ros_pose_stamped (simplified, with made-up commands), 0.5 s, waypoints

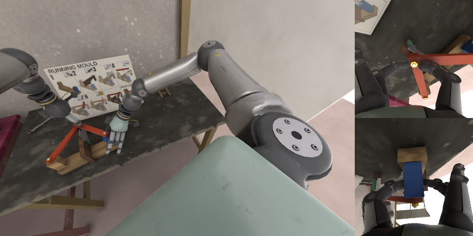R 539 33 68, 10 69 -71, -99 13 0, 31, tips 0 -25 129, 23 87 141, 0 23 130, -23 77 145. L 688 124 114, 0 0 -100, -91 -42 0, 17, tips 0 19 129, 23 -102 130, 0 -16 130, -23 -102 130. Base. Camera 115 -48 586, 48 -39 -79, -63 -78 0
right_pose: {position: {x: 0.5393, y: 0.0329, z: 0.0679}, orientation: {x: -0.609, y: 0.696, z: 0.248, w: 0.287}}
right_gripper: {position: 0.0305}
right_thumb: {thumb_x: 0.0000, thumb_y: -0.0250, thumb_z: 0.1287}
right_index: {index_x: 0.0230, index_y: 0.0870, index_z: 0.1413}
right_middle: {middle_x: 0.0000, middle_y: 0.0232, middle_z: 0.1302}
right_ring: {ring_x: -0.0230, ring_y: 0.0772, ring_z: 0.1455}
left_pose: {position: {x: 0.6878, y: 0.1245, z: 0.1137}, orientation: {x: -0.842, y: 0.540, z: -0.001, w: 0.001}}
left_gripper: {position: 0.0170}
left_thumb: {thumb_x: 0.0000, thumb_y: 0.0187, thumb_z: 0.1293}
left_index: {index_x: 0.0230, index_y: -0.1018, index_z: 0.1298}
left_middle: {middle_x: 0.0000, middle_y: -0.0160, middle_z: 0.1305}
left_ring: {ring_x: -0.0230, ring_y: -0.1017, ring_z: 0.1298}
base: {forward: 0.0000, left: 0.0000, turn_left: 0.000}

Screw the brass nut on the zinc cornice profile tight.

right_pose: {position: {x: 0.5393, y: 0.0329, z: 0.0680}, orientation: {x: -0.609, y: 0.697, z: 0.248, w: 0.287}}
right_gripper: {position: 0.0157}
right_thumb: {thumb_x: 0.0000, thumb_y: -0.0176, thumb_z: 0.1257}
right_index: {index_x: 0.0230, index_y: 0.0896, index_z: 0.1400}
right_middle: {middle_x: 0.0000, middle_y: 0.0108, middle_z: 0.1252}
right_ring: {ring_x: -0.0230, ring_y: 0.0780, ring_z: 0.1450}
left_pose: {position: {x: 0.6878, y: 0.1260, z: 0.1141}, orientation: {x: -0.798, y: 0.603, z: -0.004, w: 0.001}}
left_gripper: {position: 0.0000}
left_thumb: {thumb_x: 0.0000, thumb_y: 0.0069, thumb_z: 0.1236}
left_index: {index_x: 0.0230, index_y: -0.0984, index_z: 0.1327}
left_middle: {middle_x: 0.0000, middle_y: 0.0007, middle_z: 0.1216}
left_ring: {ring_x: -0.0230, ring_y: -0.0988, ring_z: 0.1322}
